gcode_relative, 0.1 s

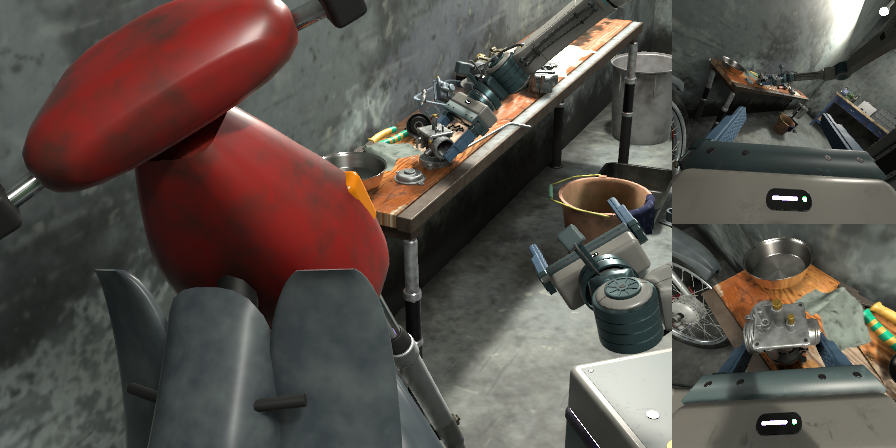R 358 -636 538, 78 14 -61, 18 -98 -1, 87. L 400 55 684, -18 -98 1, -84 16 52, 108. Camera 939 1084 1264, -18 -88 -44, -97 23 -5

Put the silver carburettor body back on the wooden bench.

T1 G91 G1 X0.0 Y0.0 Z0.0 A0.0 B0.0 C0.0 S76.9
